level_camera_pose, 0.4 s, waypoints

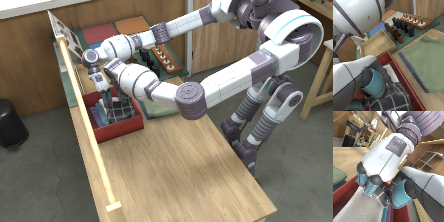R -353 1070 1144, 9 97 -23, 37 -25 -89, 0, tips 22 47 154, 28 67 155, 6 62 155. L -275 1071 1177, 10 97 -22, 37 -25 -90, 0, tips 21 -44 153, 29 -63 154, 6 -62 155. Base. Camera 1221, -3 71 71, 100 4 0
R412767536509597477537475411000t500500500i500500500m500500500 L431768544510597478537475410000t500500500i500500500m500500500 B500500500

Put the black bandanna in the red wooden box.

R407772545511595472537470412000t503527489i501482493m501491495 L427772553511596473537471412000t504472489i499516493m501510495
